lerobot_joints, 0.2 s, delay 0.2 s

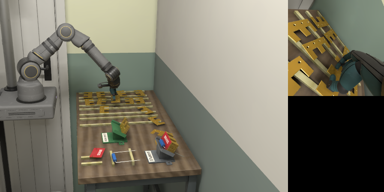R joints -18 42 -24 100 -109 -57 43, 500 95 897, 13 0 -99, 8 100 1, 10, tips 14 23 91, 15 54 91, 5 38 53. Torso joints 591. Base. Camera 321 -1751 1626, 17 92 -36, 98 -17 3
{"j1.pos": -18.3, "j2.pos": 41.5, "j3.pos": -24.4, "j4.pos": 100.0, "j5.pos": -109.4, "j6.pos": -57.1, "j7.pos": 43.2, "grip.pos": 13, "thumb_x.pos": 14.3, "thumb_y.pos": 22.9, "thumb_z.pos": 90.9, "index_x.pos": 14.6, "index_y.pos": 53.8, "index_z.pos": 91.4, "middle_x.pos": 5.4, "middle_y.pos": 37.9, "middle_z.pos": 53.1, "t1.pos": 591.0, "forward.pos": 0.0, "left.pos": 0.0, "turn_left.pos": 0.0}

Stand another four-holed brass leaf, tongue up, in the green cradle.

{"j1.pos": -12.3, "j2.pos": 31.9, "j3.pos": -24.4, "j4.pos": 116.7, "j5.pos": -86.6, "j6.pos": -45.7, "j7.pos": 34.2, "grip.pos": 0, "thumb_x.pos": 14.3, "thumb_y.pos": 28.1, "thumb_z.pos": 88.3, "index_x.pos": 15.6, "index_y.pos": 47.1, "index_z.pos": 88.3, "middle_x.pos": 5.4, "middle_y.pos": 37.4, "middle_z.pos": 53.7, "t1.pos": 591.0, "forward.pos": 0.1, "left.pos": 0.1, "turn_left.pos": 0.0}
